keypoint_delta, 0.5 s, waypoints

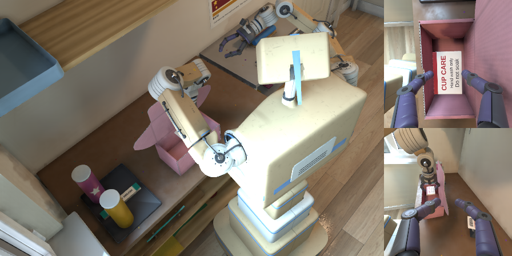R 37 890 1090, -82 36 -44, -49 -4 87, 28, tips 0 -23 146, 0 22 146. L -153 1093 853, -21 96 -21, -70 0 72, 56, tips 0 36 146, 0 -37 147. Base. Camera 1259, -9 79 61, 99 12 0

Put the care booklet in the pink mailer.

R500500500t500500500i500500500 L499586503510500488489500510t500498500i500504500 B500500500
